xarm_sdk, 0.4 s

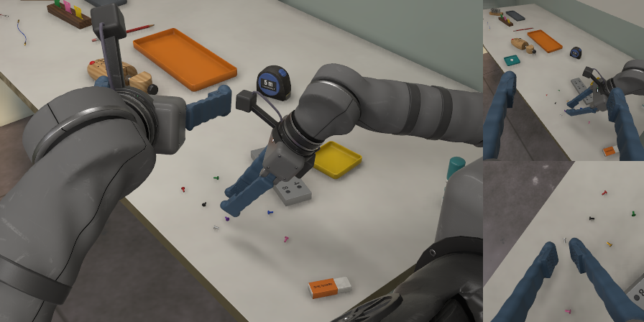R 587 -20 67, 44 41 -80, 69 -73 0, 17. L 497 130 357, 70 -61 -36, -67 -74 -5, 124. Camera -71 410 726, 67 -45 -59, -58 -81 -3
right.set_servo_cartesian([587.4, -19.7, 67.1, 179.8, -36.8, 43.6])
right.set_gripper_position(117)
left.set_servo_cartesian([497.0, 129.6, 356.8, -171.9, -68.5, -49.7])
left.set_gripper_position(850)

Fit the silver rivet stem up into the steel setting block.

right.set_servo_cartesian([616.1, 6.2, 39.9, 179.9, -31.4, 46.2])
left.set_servo_cartesian([497.1, 129.6, 356.8, -171.9, -68.6, -49.8])
